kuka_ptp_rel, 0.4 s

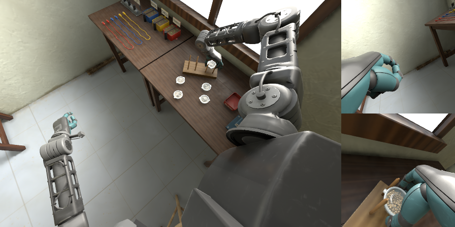R joints 43 90 -82 76 79 -83 150, 232 -739 75, 1 1 -100, -93 -36 -1, 50, tips 17 12 124, 21 78 126, 4 77 125, -13 104 120. L joints 46 13 -49 65 30 -37 20, 719 22 126, 25 -21 -95, -88 35 -31, 0, tips 33 -78 95, 29 -110 122, 6 -40 64, -10 -38 59. Torso joints 409. Base. Camera 186 -49 767, 17 -32 -93, -88 -47 0

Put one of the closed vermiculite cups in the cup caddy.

R: PTP_REL {A1 -1.99, A2 -3.74, A3 -1.01, A4 -4.09, A5 0.29, A6 3.05, A7 0.20}
R: GRIP(47.8)
